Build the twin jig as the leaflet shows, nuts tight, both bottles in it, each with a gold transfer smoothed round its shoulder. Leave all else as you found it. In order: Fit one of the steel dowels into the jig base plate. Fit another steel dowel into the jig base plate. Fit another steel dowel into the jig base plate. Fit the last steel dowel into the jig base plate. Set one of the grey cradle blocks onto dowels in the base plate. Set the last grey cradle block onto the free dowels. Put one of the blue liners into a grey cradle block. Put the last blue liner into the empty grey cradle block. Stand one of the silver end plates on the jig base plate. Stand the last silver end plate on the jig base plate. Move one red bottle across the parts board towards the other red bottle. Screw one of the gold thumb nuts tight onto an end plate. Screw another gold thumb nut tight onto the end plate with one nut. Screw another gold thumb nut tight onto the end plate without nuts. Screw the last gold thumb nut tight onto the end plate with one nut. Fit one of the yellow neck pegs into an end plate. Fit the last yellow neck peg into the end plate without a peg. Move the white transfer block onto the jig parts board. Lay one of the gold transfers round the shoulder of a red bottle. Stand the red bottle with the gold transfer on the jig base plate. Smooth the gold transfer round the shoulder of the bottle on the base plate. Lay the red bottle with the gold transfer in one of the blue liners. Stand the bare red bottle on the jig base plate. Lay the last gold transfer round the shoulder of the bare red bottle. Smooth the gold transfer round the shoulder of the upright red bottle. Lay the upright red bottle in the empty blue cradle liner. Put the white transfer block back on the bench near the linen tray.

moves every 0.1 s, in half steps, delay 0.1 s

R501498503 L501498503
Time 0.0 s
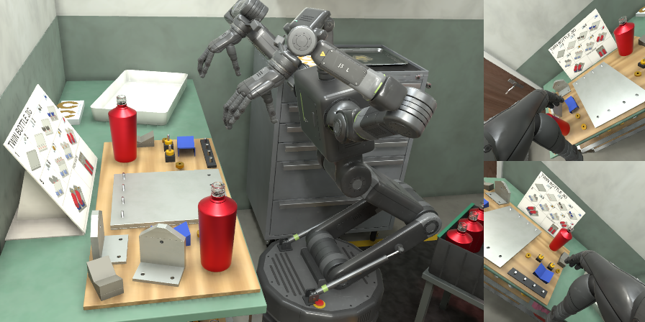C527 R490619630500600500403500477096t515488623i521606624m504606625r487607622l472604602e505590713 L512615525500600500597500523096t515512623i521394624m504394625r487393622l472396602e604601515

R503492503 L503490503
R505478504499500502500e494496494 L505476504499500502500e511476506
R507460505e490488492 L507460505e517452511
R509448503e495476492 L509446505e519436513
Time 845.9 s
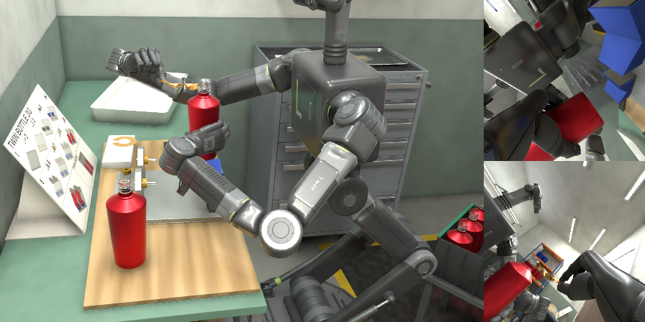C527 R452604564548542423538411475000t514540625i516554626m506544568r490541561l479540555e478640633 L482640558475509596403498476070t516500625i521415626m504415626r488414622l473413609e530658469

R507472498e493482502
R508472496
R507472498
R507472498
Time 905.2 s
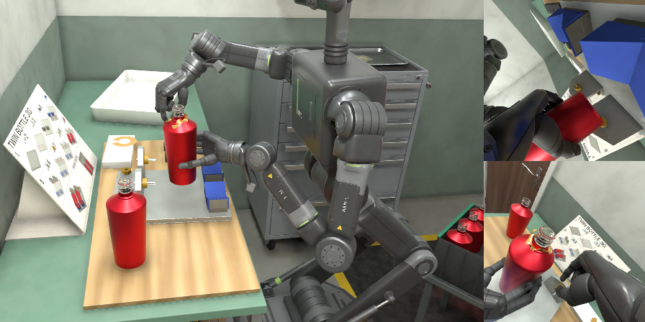C527 R459631558492600495414491449002t515534625i516559626m506544575r490540566l478539560e476604650 L467650540405510471529498404070t516500624i521416626m504415626r488414622l474411609e570689497

hold
L502496501
hold
R503498497 L503496499
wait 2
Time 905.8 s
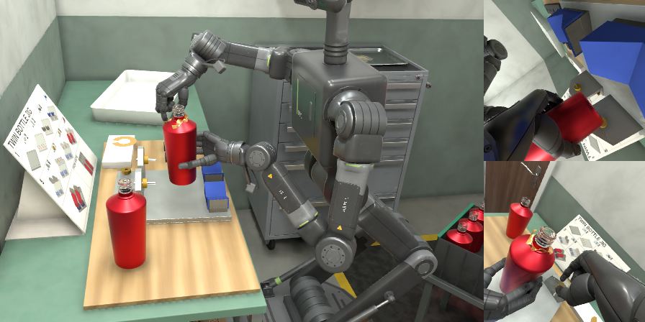C527 R459631558492600495414491449002t515534625i516559626m506544575r490540566l478539560e476604650 L467650539405510471529498404070t516500624i521416626m504415626r488414622l474411609e570689497

hold
R499500497498498506500
R495502492493494512500
R488504485487492519500
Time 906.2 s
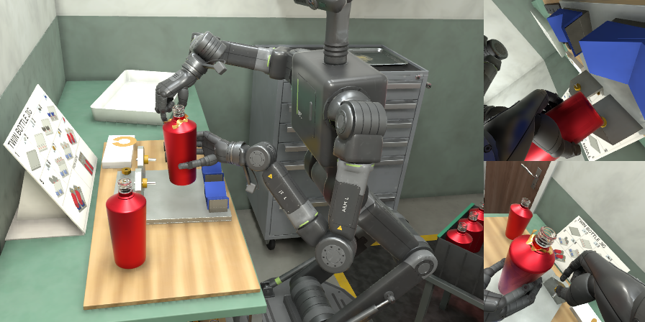C527 R458631557488599493416486448002t515534625i516559626m506544575r490540566l478539560e476605650 L467650539405510471529498404070t516500624i521416626m504415626r488414622l474411609e570689497

R485504484483490524500
R483506481480488527500
R482506481480488527500
R482506481480488527500
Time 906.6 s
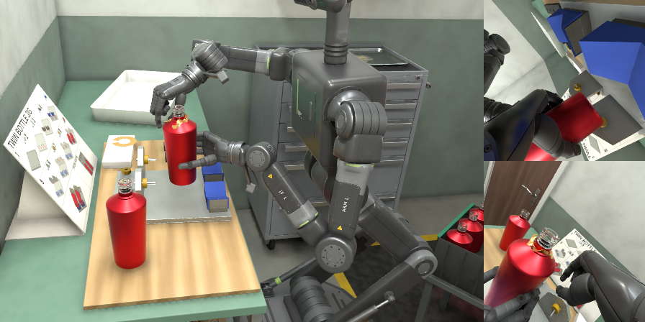C527 R453633552472594478425465445002t515534625i516559626m506544575r490540566l478539560e477612654 L467650539405510471529498404070t516500624i521416626m504415626r488414622l474411609e570689497

R483506481482488525500
R488506485486490521500
R493504491491494514500
R498502495493498508500
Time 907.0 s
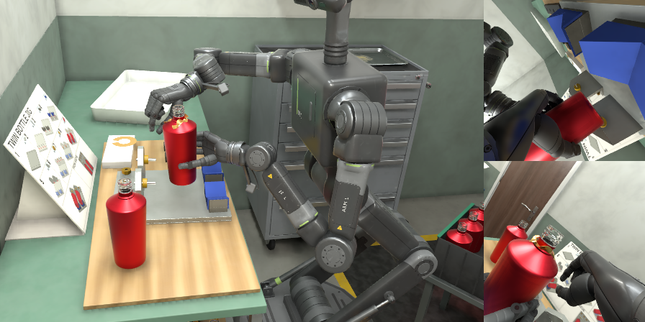C527 R450634549461586467435449444002t515534625i516559626m506544575r490540566l478539560e479619657 L467650539405510471529498404070t516500624i521416626m504415626r488414622l474411609e570689497

R501498498497500503500
hold
hold
R492490504 L499496497498504499500
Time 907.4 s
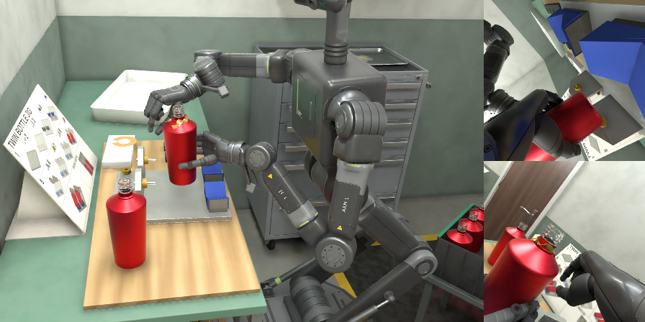C527 R450634549459585466436447445002t515534625i516559626m506544575r490540566l478539560e479620657 L467650539405510471529498404070t516500624i521416626m504415626r488414622l474411609e570689497

R484482509e502480511 L496496494498508499500
R478474513503500499500e502472511 L493496489498514499500
R479470511504500495500 L492496487501518498500
R487474508509500488500 L492496487501520498500
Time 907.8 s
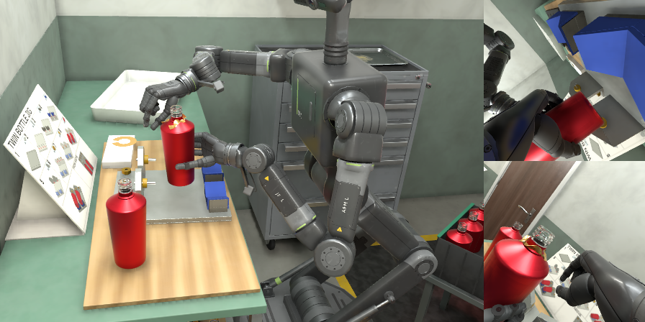C527 R445630551461586467435449444002t515534625i516559626m506544575r490540566l478539560e479615659 L465650538403510480520497402070t516500624i521416626m504415626r488414622l474411609e567685486

R496478505514500486500 L490496486499522497500t496445489i499529495
R506482502514498484500 L490496486499522497500
R508484501515500482500 L490496486499520497500
R506486500514500484500 L492496487499520497500
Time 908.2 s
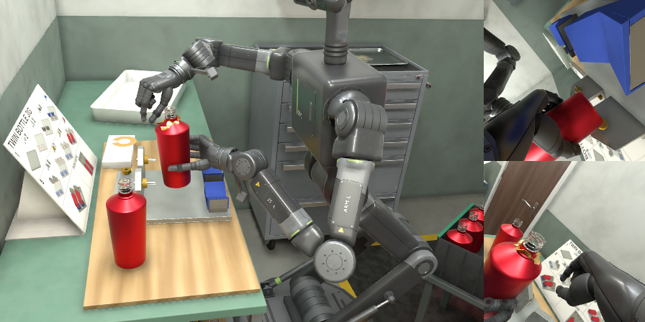C527 R445627552472593476430463439002t515534625i516559626m506544575r490540566l478539560e478608656 L463650536401512495504496400070t516500625i521416626m504415626r488414622l474411609e563676470

R506488502513500488500 L492496487499518497500
R506490502510500489500 L493496489499514497500
R506490502507500492500 L496494494498510499500
L499494497
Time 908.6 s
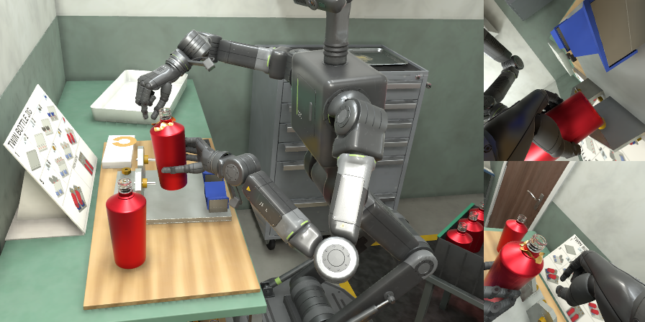C527 R446625552480597483427474437002t515534625i516559626m506544575r490540566l478539560e477604653 L461650534401514506494495400070t516500625i521416626m504415626r488414622l474411609e560667459

L500496500500502500500
hold
L504496501
hold
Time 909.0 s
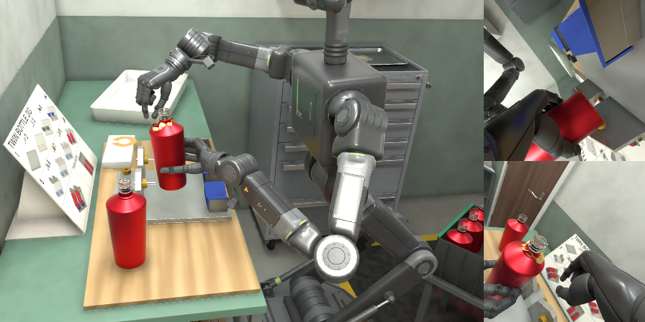C527 R446625552480597484427474437002t515534625i516559626m506544575r490540566l478539560e477603653 L461650534401514507493496400070t516500625i521416626m504415626r488414622l474411609e560666458

R504506501 L502502501
R506518502 L502516501
R506526500 L502526501
R508530501 L502528501
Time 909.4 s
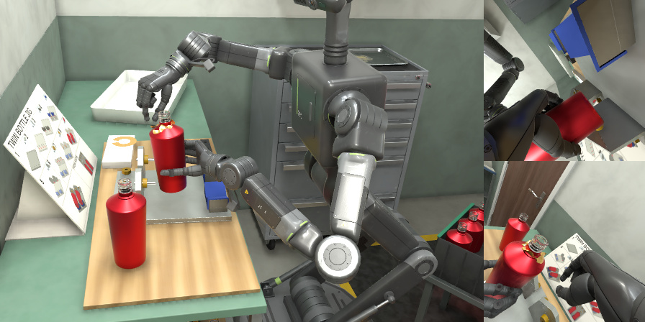C527 R447628552480597484427474437002t515534625i516559626m506544575r490540566l478539560e477605653 L461654534401514507493496400070t516500625i521416626m504415626r488414622l474411609e561666458

R508530501e501510503 L502528501
R508530501 L504530501
R508528501 L504528501
R508530501 L502528501
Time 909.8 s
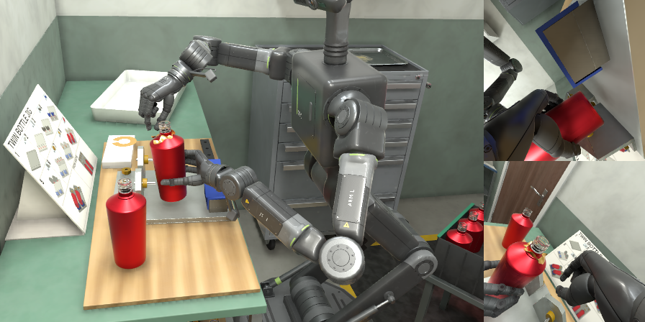C527 R448635552480597484427474437002t515534625i516559626m506544575r490540566l478539560e477608654 L461661534401514507493496400070t516500625i521416626m504415626r488414622l474411609e564667459

R508528501 L502524501
R508528501 L502516501
R506520502 L502508501
R506510502 L502504501
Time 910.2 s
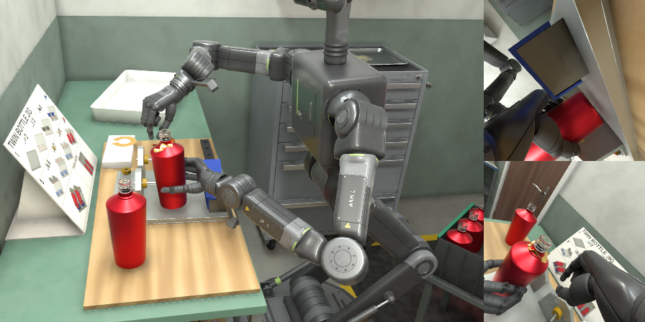C527 R449641552480597484427474437002t515534625i516559626m506544575r490540566l478539560e477612655 L461666534401514507493496400070t516500625i521416626m504415626r488414622l474411609e565667458

L503500503
R502498501
L502496501
hold
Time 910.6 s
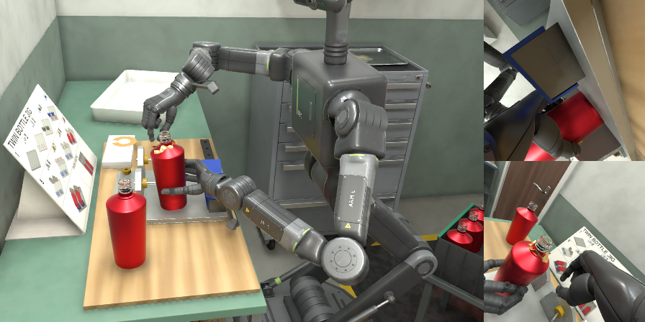C527 R449641552480597484427474437002t515534625i516559626m506544575r490540566l478539560e477612655 L461666534401514507493496400070t516500625i521416626m504415626r488414622l474411609e565667459

L502496501
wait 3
L502498501
L502500501
hold
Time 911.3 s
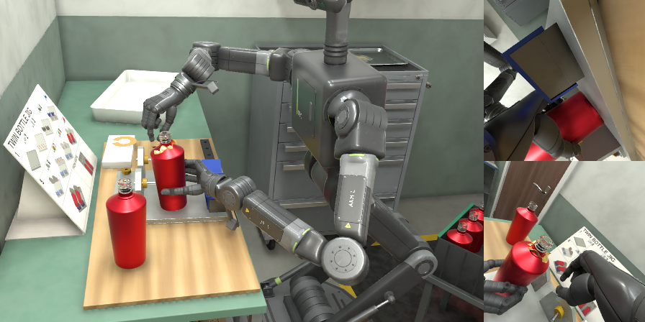C527 R449641552480597484427474437002t515534625i516559626m506544575r490540566l478539560e477612655 L461667534401514507493496400070t516500624i521416626m504415626r488414622l474411609e565667458

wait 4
Lt496452493i500525496m501513498r501507500l500501500
Lt494461497i500521498m501510499r501506500
Lt493471499i500516499m501508499r500504500l499500500
Lt494479501i499511500m500505500r500503500
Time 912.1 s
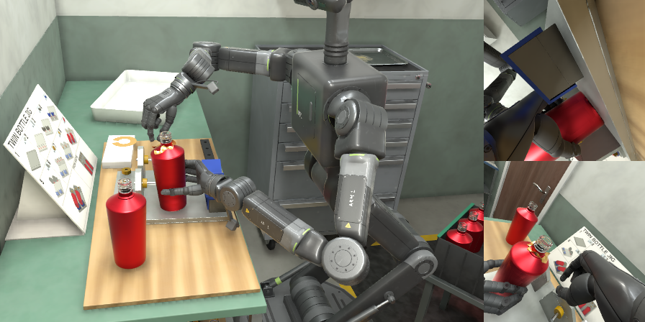C527 R449641552480597484427474437002t515534625i516559626m506544575r490540566l478539560e477612655 L461667534401514507493496400071t515501624i522416626m505415626r488414622l474411609e565667458

Lt496487501i499506500m500503500r500502500l499499500
Lt498490501i499504499
Lt499492501i500503499m500502499r500502500l499499500
Lt499493501i500503500r500501500
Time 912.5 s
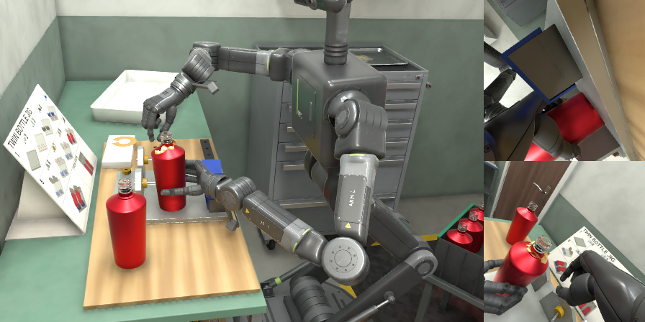C527 R449641552480597484427474437002t515534625i516559626m506544575r490540566l478539560e477612654 L461667534401514507493495400073t515502624i521415626m505414626r488414622l474410609e565667458

Lt498494501i500502500
L501498503t499497500i500501500m500501500
Lt499500500m500500501r500501500
L502498501t499500500i500499500m500499500r500499500l500499500
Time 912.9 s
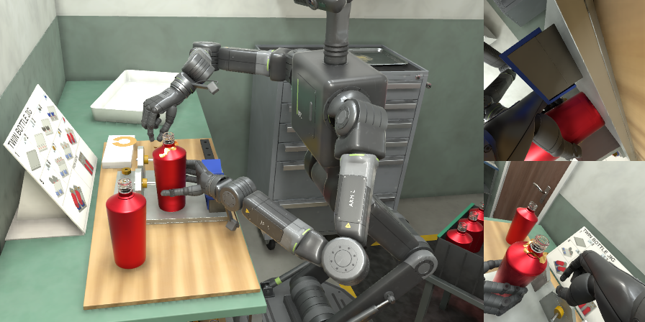C527 R449641552480597484427474437002t515534625i516559626m506544575r490540566l478539560e477612654 L461667534401514507493495400075t517504624i521414626m505414626r488414622l473410609e565667459

Lt499501500i500498500m500498500r500498500l500498499
Lt499501500i500498500m500497500r500497500l500498499
Lt499503500i500497500m500497500r500496500l500497499
Lt500507499i500488500m500488500r500487500l499491496
Lt500506499i500483499m500483500r500484500l499489495
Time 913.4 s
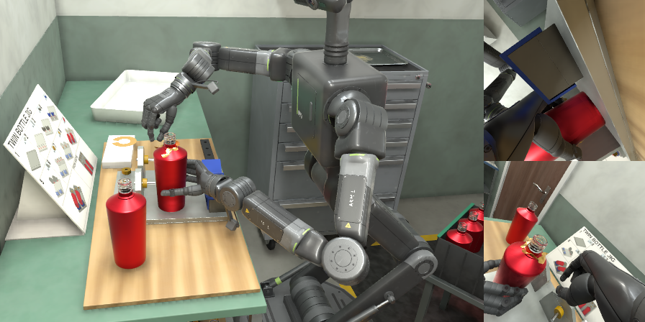C527 R450641552480597484427474437002t515534625i516559626m506544575r490540566l478539560e477612654 L461667534401514507493495400082t515507624i521410626m505410626r488409622l473406607e565667458

Lt500504499r500487500
Ll499494497
hold
Lm499499500
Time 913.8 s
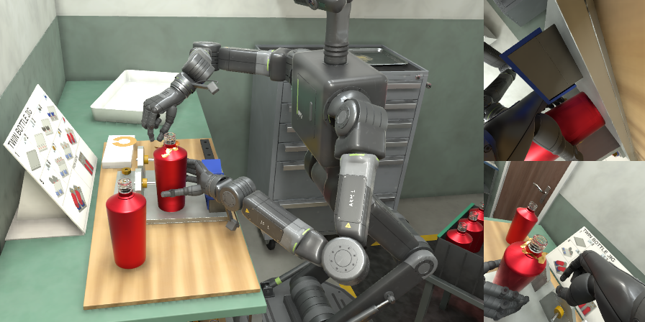C527 R450641552480597484427474437002t515534625i516559626m506544575r490540566l478539560e477612655 L461667534401514507493495400096t515512623i521395624m504394626r488394622l472395602e565667458

hold
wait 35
L500496500501502496500e497500501
L500496500501504492500e489492494
L498496499501506485500
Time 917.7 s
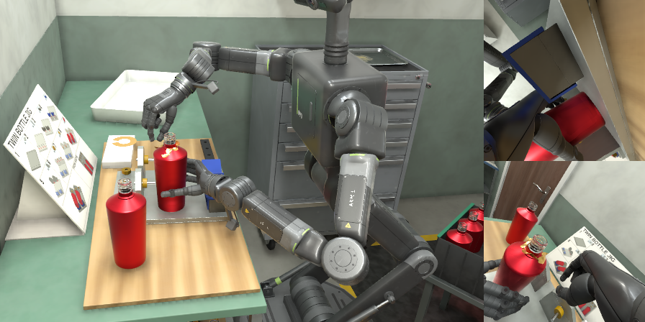C527 R450641552480597484427474437002t515534625i516559626m506544575r490540566l478539560e477612654 L460667534402517508491496400096t515512623i521395624m504394626r488394622l472395602e564667458

L497496497501506481500
L495494496501506479500
L497494497502506482500
L498494499501506485500
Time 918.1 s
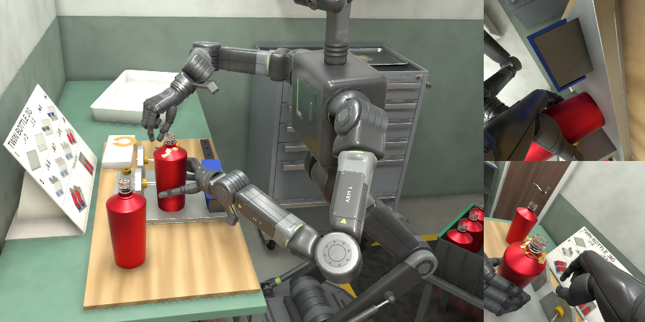C527 R449641552480597484427474437002t515534625i516559626m506544575r490540566l478539560e477612654 L460667533405530513486499401096t515512623i521395624m504394626r488394622l472395602e559661454

L498496499502506490500
L498496499500502494500
hold
L500498500
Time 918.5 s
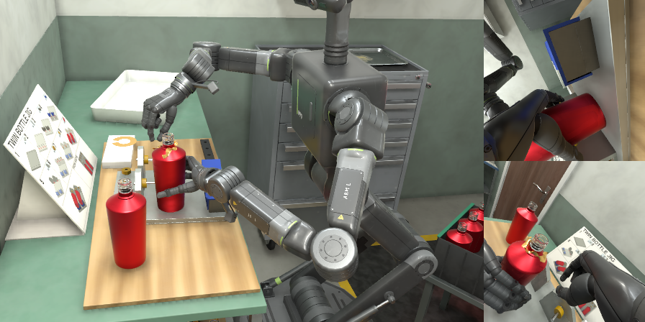C527 R450641552480597484427474437002t515534625i516559626m506544575r490540566l478539560e477612654 L459666533407535515484499401096t515512623i521395624m504394626r488394622l472395602e557659453

Ll499501501
Lt500497501i500502501m500501500
Lt500490501i500508501m500505499r500505500
Li500507501
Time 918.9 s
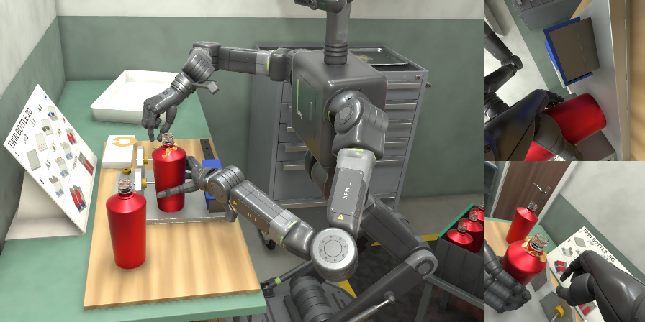C527 R450641552480597484427474437002t515534625i516559626m506544575r490540566l478539560e477612654 L459666533407535515484499401096t516509624i521398626m504395626r488395622l472395602e557659453

Lt499497501i500502500m500504500
Lt499503500m500506500r500503499
Li500492498r500503499
Lt500499500m500505500r499504500
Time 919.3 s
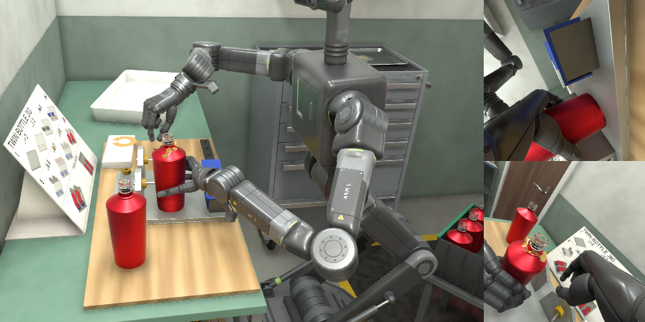C527 R450641552480597484427474437002t515534625i516559626m506544575r490540566l478539560e477612654 L459667533407535514484499401090t515508624i521403627m504403625r488401621l472395602e557659453

Lm500505500r499505500
Lm500505500r500506500
Lm500505500r500505500
Lm500505500r500505500
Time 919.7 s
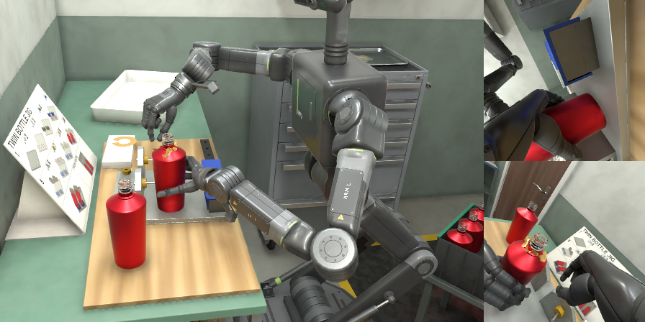C527 R450641552480597484427474437002t515534625i516559626m506544575r490540566l478539560e477612654 L459667533407535514484499401090t515508624i521397625m504409625r487407621l472395602e557659453

Lm500505500r500505500
Lm500505500r500505500
Lm500505500r500505500
Lm500505500r500505500
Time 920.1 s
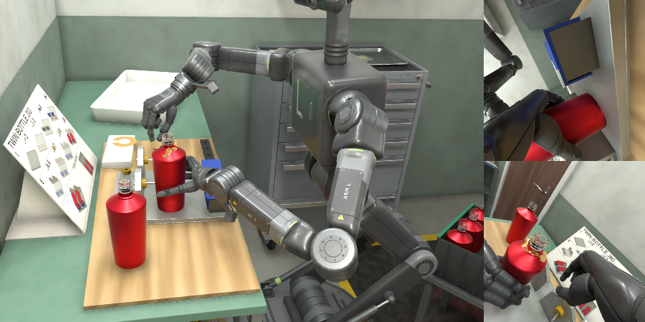C527 R450641552480597484427474437002t515534625i516559626m506544575r490540566l478539560e477612654 L459667533407535514484499401087t515507624i521397625m504415625r487414621l472395602e557659453

Lt500497501m500500501r500497500
Lt500473502i499512503m500505499l500501501
Lt502450498i499524504m500511498l500502501
Lt503439491i499530503m500517496l501504502
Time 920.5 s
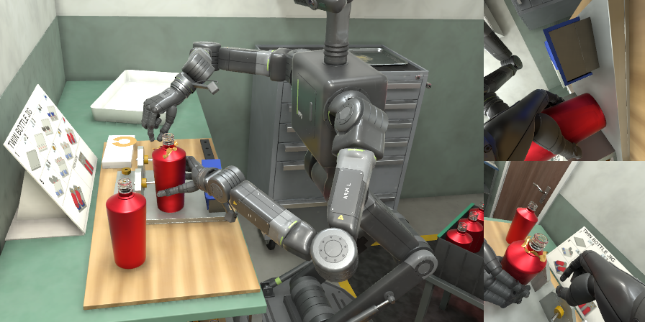C527 R450641552480597484427474437002t515534625i516559626m506544575r490540566l478539560e477612654 L459666533407534514485499401073t517499625i521406628m504414626r487411621l471395602e557659453

Lt501446490m501520495l501506503
Ll501506503
Ll501506503
Lt498447490l501506503
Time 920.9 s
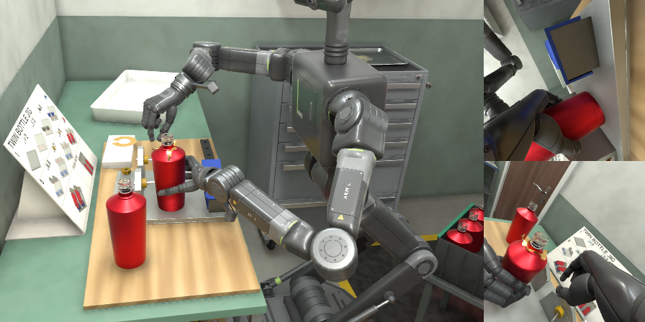C527 R450641552480597484427474437002t515534625i516559626m506544575r490540566l478539560e477612654 L459666533407534514484499401070t519497625i520408628m503415625r487411621l471399604e557659453

Li500522501
hold
Lt496447490m501520495
hold
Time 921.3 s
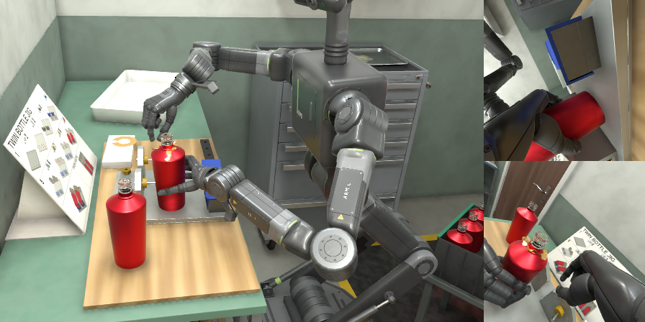C527 R450641552480597484427474437002t515534625i516559626m506544575r490540566l478539560e477612655 L459666533407534514484499401070t518497625i520408628m503415625r487411621l471400605e557659453

hold
hold
Lt495447490i501522501l502503502
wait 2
Lt496448490l501500500
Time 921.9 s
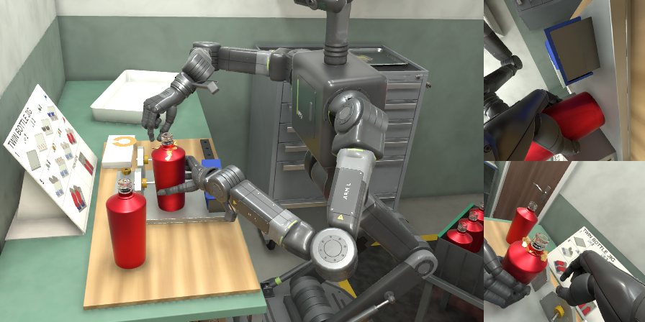C527 R450641552480597484427474437002t515534625i516559626m506544575r490540566l478539560e477612655 L459666533407535514484499401070t516497625i520408628m503414625r487411621l473400604e557659453

Ll500499500
hold
hold
Li500521501l500504502
hold
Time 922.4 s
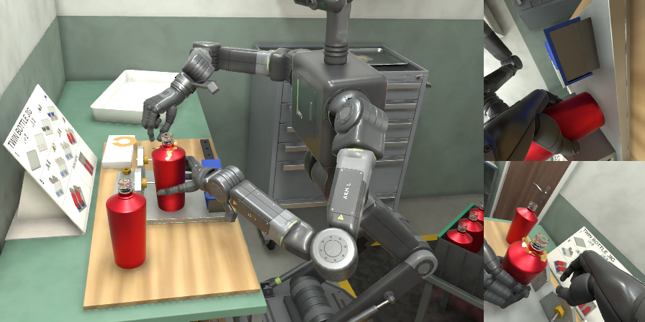C527 R450641552480597484427474437002t515534625i516559626m506544575r490540566l478539560e477612654 L459666533407535514484499401070t516497625i520408628m503414625r487411621l472396602e557659453

Lm502520496l499505503
hold
R499494497t500497500i500503500
R493482489501500498500t500491500i499509500
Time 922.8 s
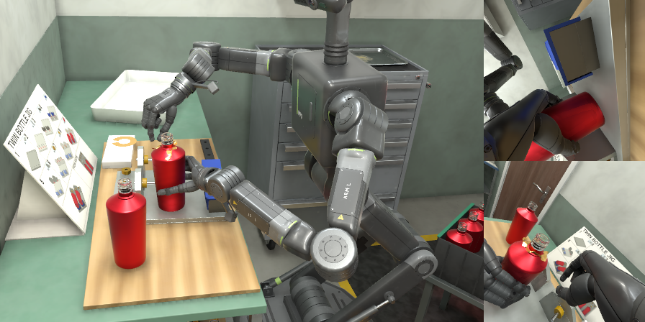C527 R449641552480597484427474437003t515534625i516560626m506544575r490540566l478539560e477612654 L459666533407534514484499401071t516497625i520408628m504414626r487411621l472397603e557659453

R489470479t500486500i499514500 L502500501
R484464473501500498500t500483500i499517500
R484462473t500482500i500518500 L502500501500500500500
R484460473503500499500t500482500i500518500 L501502503497500501500
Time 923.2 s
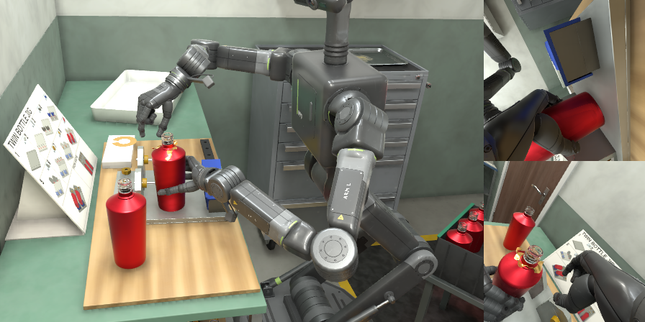C527 R446634547481597484427476437031t515515625i515579626m506544575r490540566l478539560e475608648 L459666533407534514484499401071t516497625i520408628m504414626r487411621l472397603e557659453

R484462473t500482500i500517500e491470465
R482462472501500498500t500483499i500517499e493468466
R482462472501500498500t500484498i500515498e495474468 L502502501498500499500
R484462473
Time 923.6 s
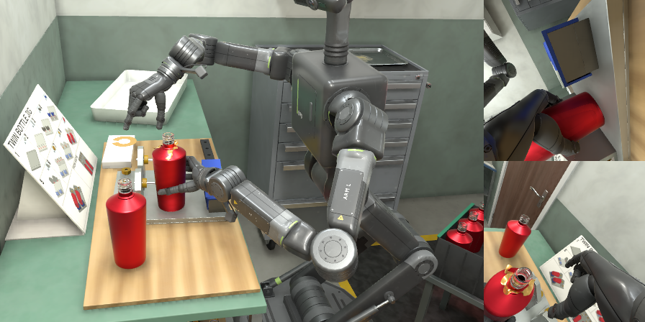C527 R442627541483597486426478436065t515493624i515602625m506544575r490540566l478539560e474602641 L460667533407534514485497401071t516497625i520408628m504414626r487411621l472397603e557659453

R484462473501500498500 L501502503498502499500
R485464471
R486468467 L502502501498500499500
R493480461500500500500
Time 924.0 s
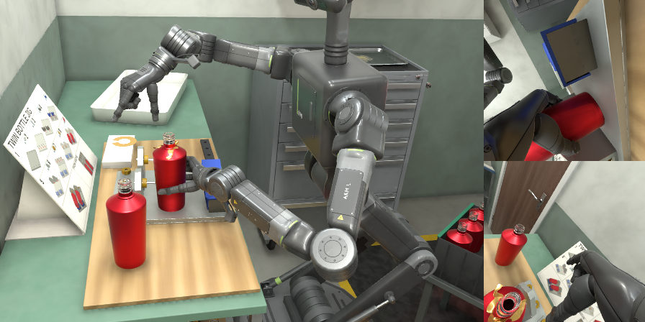C527 R439620534484598486426479436072t515488623i515606624m506544575r490540566l478539560e473598633 L460667533407533514484496401070t516497625i520408628m504414626r487411621l472397603e557659453

R500490460 L501502503
R504502459 Lt496448491i501521501l500504502
R506506466 L501504503498500499500
R504504482
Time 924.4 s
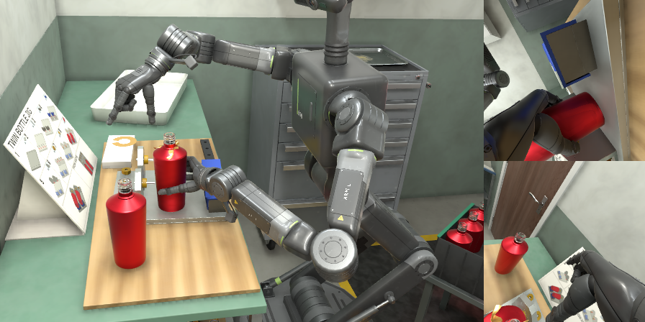C527 R439620525484598487426479436072t515488623i515606624m506544575r490540566l478539560e473598624 L460667533406533513484496401071t516497625i520409628m504414626r487411621l472397603e557659453

R503498499500500500500
R501498504
hold
hold
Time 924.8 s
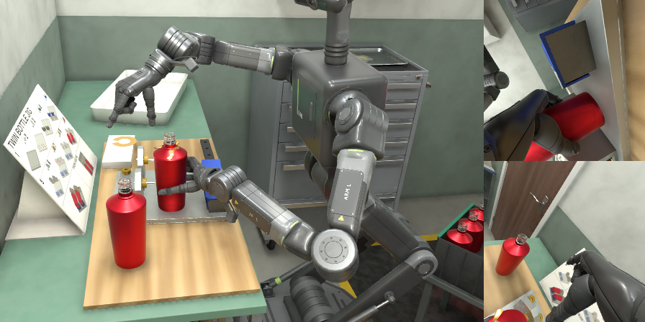C527 R439620525484598487426479436072t515488623i515606624m506544575r490540566l478539560e473598624 L460667533406533513484496401071t516497625i520409628m504414626r487411621l472397603e557659453

R520498503
R540496506
R552496508e502488507
R555496507
